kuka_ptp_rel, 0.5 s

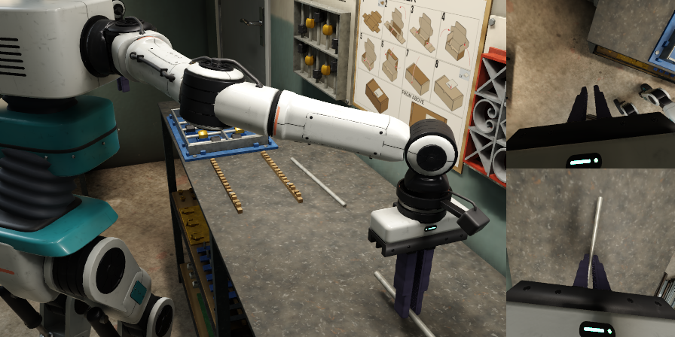R joints 93 130 -103 47 -84 81 58, -124 -788 39, 0 0 -100, -61 79 0, 9. L joints 94 19 -106 46 -77 83 1, 625 216 81, 0 0 -100, -42 -91 0, 17. Torso joints 333. Base. Camera -743 -789 552, 84 33 -43, 36 -93 -2

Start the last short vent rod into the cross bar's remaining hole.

R: PTP_REL {A1 -6.43, A2 7.00, A3 6.35, A4 28.83, A5 -1.00, A6 1.16, A7 16.24}
R: GRIP(0.0)
L: PTP_REL {A1 -0.01, A2 0.01, A3 -0.02, A4 0.08, A5 -0.02, A6 -0.04, A7 0.06}
